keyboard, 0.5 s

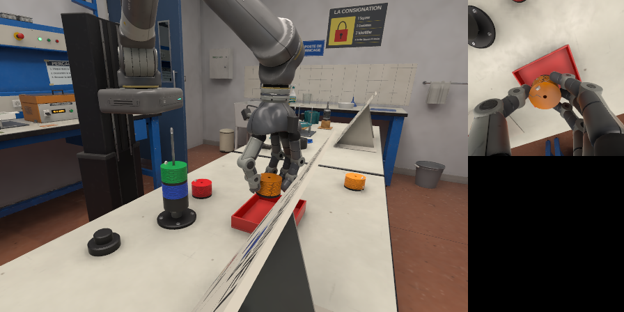R 83 218 533, -1 100 1, 84 1 55, 53, tips 0 -40 176, 30 15 179, 0 36 178, -30 21 178. Base. Camera 1191, 0 29 96, 100 -1 0

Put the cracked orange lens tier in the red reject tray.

> d4 f15 x15
